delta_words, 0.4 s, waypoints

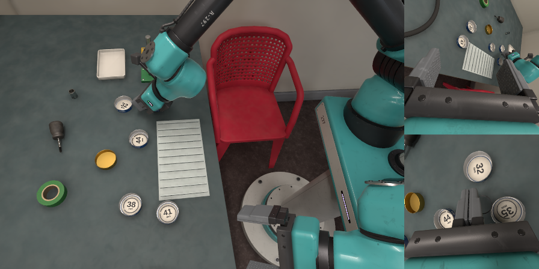R -134 577 424, -68 73 8, 33 21 92, 0. L 117 430 42, -83 51 21, -18 -60 78, 94. Camera 631, 7 87 49, 100 -8 0

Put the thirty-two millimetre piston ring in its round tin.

R left 56 away 26 tipnear 4 cw 2 tipleft 1 L right 0
